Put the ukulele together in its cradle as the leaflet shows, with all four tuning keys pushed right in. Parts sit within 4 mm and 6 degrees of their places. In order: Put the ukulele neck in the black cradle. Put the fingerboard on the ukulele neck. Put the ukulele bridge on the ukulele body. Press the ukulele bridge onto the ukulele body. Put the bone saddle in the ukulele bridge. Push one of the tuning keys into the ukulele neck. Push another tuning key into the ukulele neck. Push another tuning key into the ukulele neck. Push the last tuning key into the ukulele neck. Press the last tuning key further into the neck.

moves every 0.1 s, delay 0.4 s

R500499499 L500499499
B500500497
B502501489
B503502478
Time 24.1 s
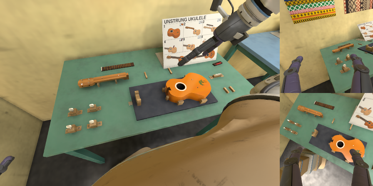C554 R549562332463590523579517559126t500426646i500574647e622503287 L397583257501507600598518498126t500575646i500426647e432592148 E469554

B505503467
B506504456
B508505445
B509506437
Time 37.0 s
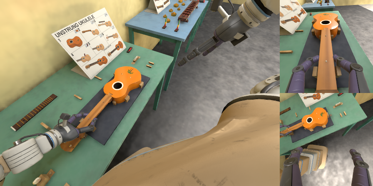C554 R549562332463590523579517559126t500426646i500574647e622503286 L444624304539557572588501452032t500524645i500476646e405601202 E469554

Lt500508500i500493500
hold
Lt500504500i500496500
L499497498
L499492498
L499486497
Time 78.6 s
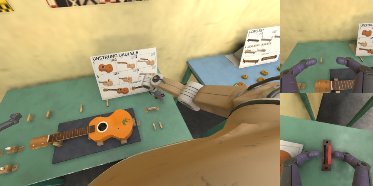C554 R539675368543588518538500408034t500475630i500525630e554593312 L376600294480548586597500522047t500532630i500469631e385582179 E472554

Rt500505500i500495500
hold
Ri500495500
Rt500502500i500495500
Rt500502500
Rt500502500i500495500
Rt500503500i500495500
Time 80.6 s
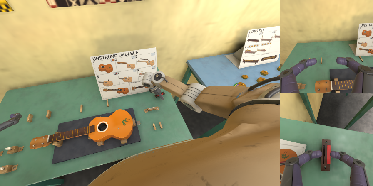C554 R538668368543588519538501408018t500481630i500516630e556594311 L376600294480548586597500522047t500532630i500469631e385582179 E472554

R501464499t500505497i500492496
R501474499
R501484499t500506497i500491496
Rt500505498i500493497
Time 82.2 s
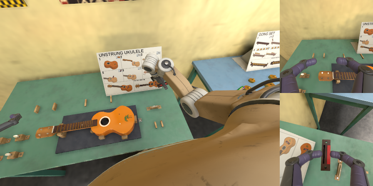C554 R539641367543588518538501408018t500482630i500516631e557597306 L376600294480548586597500522047t500532630i500469631e385582178 E472554

B449489580
B449489581
B449489581
B450489579
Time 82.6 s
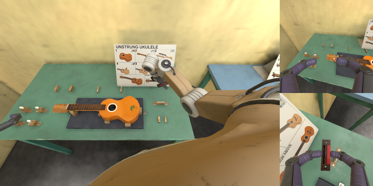C554 R539641367544588518538500408018t500482630i500516631e558597307 L376600294480548586597500522047t500532630i500469631e382582184 E472554

B452490576
B455491570
B461492561
B466493554
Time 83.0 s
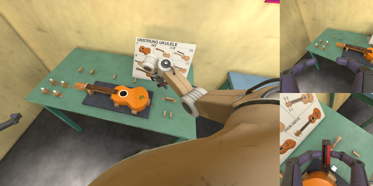C554 R539641368544588518538500408018t500482630i500516631e557597308 L376600294480547586597500522047t500532630i500469631e385582180 E472554

B473495543
B479496533
B487498520
B494499509
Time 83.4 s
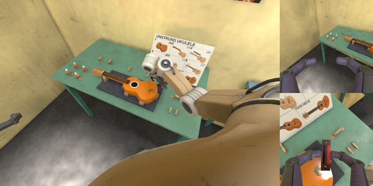C554 R539641368543588519538501408018t500482630i500516631e557597309 L375600295480547586598500522047t500532630i500469631e382582184 E472554

hold
hold
hold
hold
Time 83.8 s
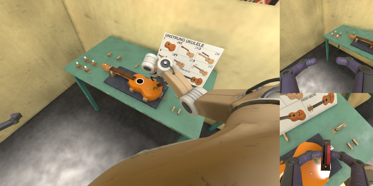C554 R538641368543588518538501408018t500482630i500516631e556597309 L375600295480547586597500522047t500532630i500469631e384582181 E472554

R498495502500495500500
R493493507500489500500
R486500513501482501500
R481509516501476501500
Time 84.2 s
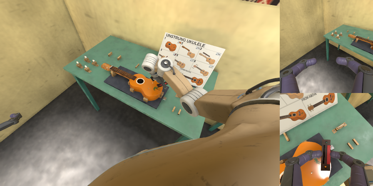C554 R539641368543588518538500408018t500482630i500516631e556597307 L376600294480548586597500522047t500532630i500469631e385582179 E472554

R478514516501473501500i500494497
R477514515501474502500i500493497
R478515512501477502500t500504498i500493496
R483515508501481502500t500505498i500492496
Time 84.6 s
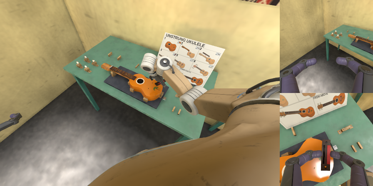C554 R534641372539588527555501417018t500482630i500516631e556596309 L376600294480548586597500522047t500532630i500469631e385582179 E472554

R489515504500487502500i500491496
R494513502500493501500t500506497i500491495
R498508501
hold
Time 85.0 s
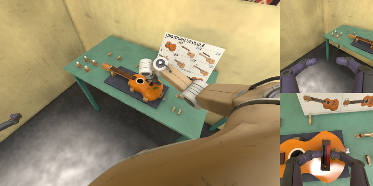C554 R524648378527588539580502440017t500481630i500515630e558593313 L376600294480548586597500522047t500532630i500469631e385582179 E472554

R501498499500499501500t500504498i500493497
R501498499t500503499i500496498
hold
hold
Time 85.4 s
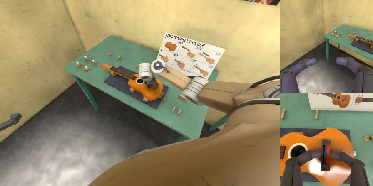C554 R521653379523588541585502448017t500482630i500515630e559591315 L376600294480548586597500522047t500532630i500469631e385582179 E472554

R501501499501500502500
R501502498501500504500
R501504498
R501505499
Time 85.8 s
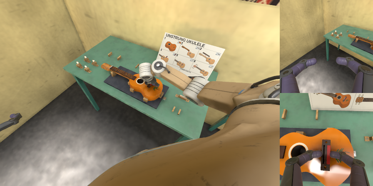C554 R521653379522588542586503448017t500481630i500515630e559591315 L376600294480548586597500522047t500532630i500469631e384582179 E472554

R501505500
R501505499
R501505499
R502504499
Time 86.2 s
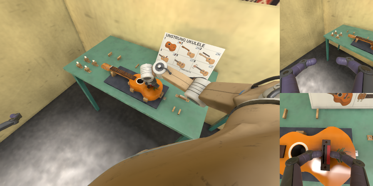C554 R521654379519589542585506448017t500481630i500516630e561591315 L376600294480548586597500522047t500532630i500469631e384582179 E472554

hold
R501500499
hold
hold
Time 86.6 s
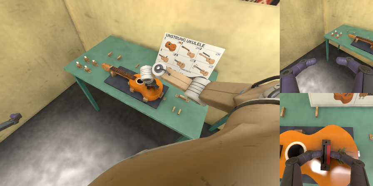C554 R521657379519589542585506448017t500481630i500515630e561591315 L376600294480548586597500522047t500532630i500469631e385582179 E472554

Rt500502499i500497499
Rt500501500i500499500
Rt500499500i500501500
Rt500497500i500503500
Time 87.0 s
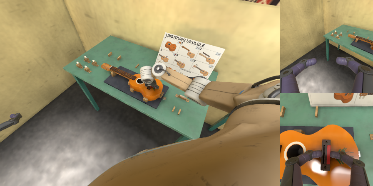C554 R521657379519589542585506448018t500481631i500516630e561591315 L376600294480548586597500522047t500532630i500469631e384582179 E472554

Rt500495500i500505500
Rt500493500i500508500
Rt500496500i500509501
Rt500499500i500508501
Ri500507501
hold
R502498499
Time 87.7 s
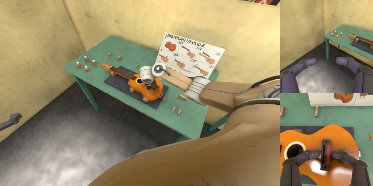C554 R521657379519589542585506448029t500475631i500521630e561591315 L376600294480548586597500522047t500532630i500469631e385582179 E472554

R502493499
R501486499i500502501
R499478497i500498501
R499475495i500496500
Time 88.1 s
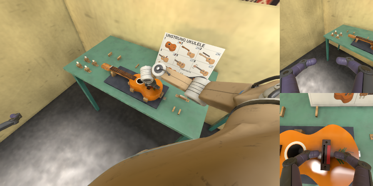C554 R521657379519589542585506448034t500475631i500526630e561591315 L376600294480548586597500522047t500532630i500469631e385582179 E472554

R500477496
R500482497
R501490498
hold
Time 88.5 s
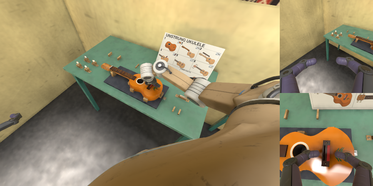C554 R521651378519589542586507449036t500475631i500528631e561592314 L376600294480548586597500522047t500532630i500469631e384582179 E472554

hold
hold
Rt500498502i500501502
Rt500488510i500512510
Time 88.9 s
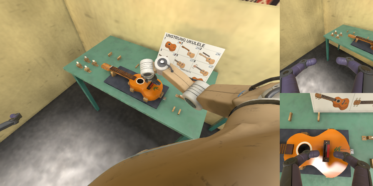C554 R521645377519589542586506449033t500475631i500525631e559593313 L376600294480548586597500522047t500532630i500469631e385582179 E472554

Rt500475516i500530517
Rt500458513i500538514
Rt500462506i500534507
Rt500475500
Ri500512499
Ri500506499
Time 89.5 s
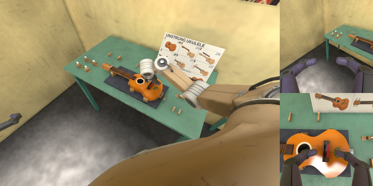C554 R521645378519589542585506448055t500464640i500536641e559593313 L376600294480548586597500522047t500532630i500469631e385582179 E472554

hold
R505497500500506503500t500512500i500489500
R513494502500516507500
R521493503500525510500t500511499i500489499
